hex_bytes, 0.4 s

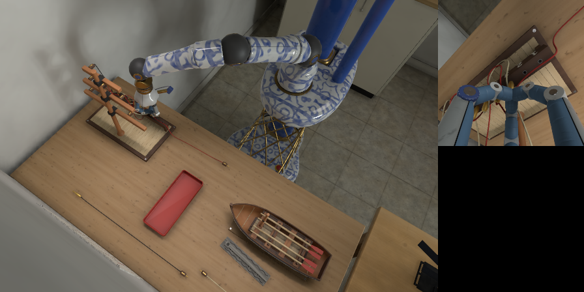R -221 1060 711, 0 100 -1, -24 -1 -97, 0, tips 0 -4 133, 4 5 133, -6 4 133. Base. Camera 1152, 5 88 47, 100 -6 0

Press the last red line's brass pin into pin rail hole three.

7F980A73B800800800F2D80064A90D9CC8FF9A363F90C9AE800800800
